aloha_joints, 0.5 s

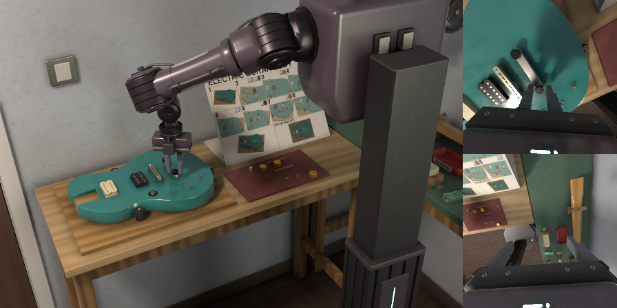R joints -12 120 15 124 -73 25 135, 377 -346 409, 0 0 -100, 0 -100 0, 110. L joints 44 61 -68 83 -67 -18 73, 440 376 99, 1 0 -100, -52 -86 0, 25. Torso joints 923. Base. Camera -990 733 1045, 80 -30 -52, -37 -93 -3
[0.765, 1.057, -1.186, 1.443, -1.169, -0.320, 1.271, 0.22, -0.209, 2.100, 0.267, 2.169, -1.279, 0.434, 2.361, 1.00, 0.923, 0.000, 0.000, 0.000]

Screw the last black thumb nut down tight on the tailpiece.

[0.738, 1.050, -1.145, 1.439, -1.184, -0.335, 1.747, 0.00, -0.209, 2.099, 0.267, 2.168, -1.279, 0.434, 2.361, 1.00, 0.923, 0.000, 0.000, 0.000]
